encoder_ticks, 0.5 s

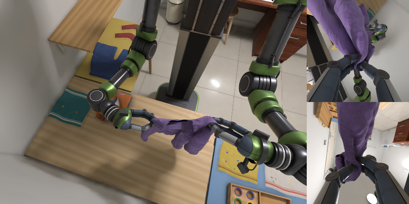R joints 14 14 84 89 -80 169, 556 -100 479, -24 95 -21, -92 -29 -27, 0, tips 0 -5 146, 12 5 147, -12 6 148. L joints 9 30 93 94 -97 165, 551 88 628, -42 -77 -48, 53 -64 56, 0, tips 0 5 146, 12 -6 148, -12 -7 147. Torso joints 844. Base. Camera 727 -52 1081, -39 -11 -91, -30 95 1
2203,2213,3008,3062,1141,3969,0,0,-5,146,12,5,147,-12,6,148,2153,2392,3105,3119,944,3929,0,0,5,146,12,-6,148,-12,-7,147,844,0,0,2048

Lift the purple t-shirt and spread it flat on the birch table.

2241,2219,3098,3029,1146,3965,0,0,19,132,12,-14,137,-12,-15,137,2174,2348,3155,3058,1023,3939,0,0,-21,131,12,15,137,-12,13,137,845,0,0,2048
